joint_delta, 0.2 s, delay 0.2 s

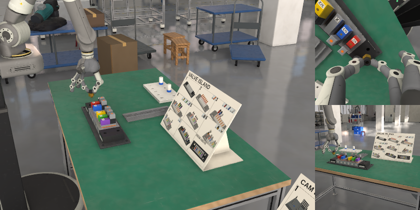R joints 38 25 18 141 -30 19 -133, 371 -121 124, 0 0 -100, -66 75 0, 15, tips 0 -21 174, 30 95 176, 0 17 177, -30 96 176. Torso joints 866. Base. Camera -108 -1741 809, 43 80 -42, 88 -47 0

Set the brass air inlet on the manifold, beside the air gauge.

R461547438505470437545485t500525488i500500500m500462479r500501500 B500500500
